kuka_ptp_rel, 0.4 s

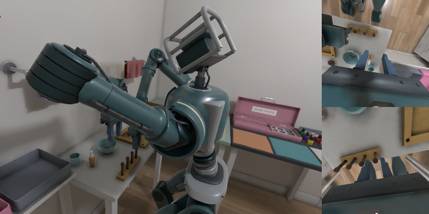R joints 125 -5 -126 119 -68 43 -78, 281 22 100, 0 0 -100, 1 -100 0, 30. L joints 141 46 -126 135 -63 70 -107, 304 169 225, 1 -1 -100, 0 100 -1, 40. Torso joints 357. Base. Camera -52 633 586, 32 -88 -36, -92 -38 10

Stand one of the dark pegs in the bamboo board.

R: PTP_REL {A1 -3.38, A2 -3.57, A3 -3.85, A4 -1.77, A5 -4.13, A6 -3.23, A7 3.43}
